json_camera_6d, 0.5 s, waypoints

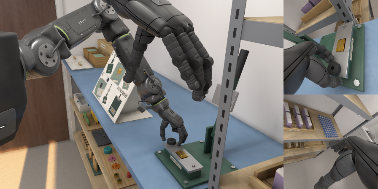R 27 -16 318, -1 93 36, 89 18 -42, 81, tips 13 -10 103, 18 89 104, 3 90 105, -11 90 102, -24 88 86. L 105 160 880, -2 93 36, -90 -17 40, 44, tips 13 -11 105, 20 -68 105, 5 -68 105, -8 -34 55, -18 -33 50. Base. Camera 532, 1 -93 -36
{"right": {"position": [0.027, -0.016, 0.318], "rotation": [0.457, -0.317, 0.831, 0.889, 0.176, -0.422], "gripper": 0.081, "thumb": [0.013, -0.010, 0.103], "index": [0.018, 0.089, 0.104], "middle": [0.003, 0.090, 0.105], "ring": [-0.011, 0.090, 0.102], "little": [-0.024, 0.088, 0.086]}, "left": {"position": [0.105, 0.160, 0.880], "rotation": [-0.438, 0.318, -0.840, -0.899, -0.172, 0.404], "gripper": 0.044, "thumb": [0.013, -0.011, 0.105], "index": [0.020, -0.068, 0.105], "middle": [0.005, -0.068, 0.105], "ring": [-0.008, -0.034, 0.055], "little": [-0.018, -0.033, 0.050]}, "base": [0.000, 0.000, 0.000]}

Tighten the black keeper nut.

{"right": {"position": [0.027, -0.016, 0.317], "rotation": [0.457, -0.319, 0.830, 0.889, 0.177, -0.422], "gripper": 0.081, "thumb": [0.013, -0.010, 0.103], "index": [0.018, 0.089, 0.104], "middle": [0.003, 0.090, 0.105], "ring": [-0.011, 0.090, 0.102], "little": [-0.024, 0.088, 0.086]}, "left": {"position": [0.109, 0.152, 0.895], "rotation": [-0.439, 0.319, -0.840, -0.899, -0.172, 0.404], "gripper": 0.044, "thumb": [0.013, -0.010, 0.105], "index": [0.020, -0.068, 0.105], "middle": [0.005, -0.068, 0.105], "ring": [-0.008, -0.034, 0.055], "little": [-0.018, -0.033, 0.050]}, "base": [0.000, 0.000, 0.000]}
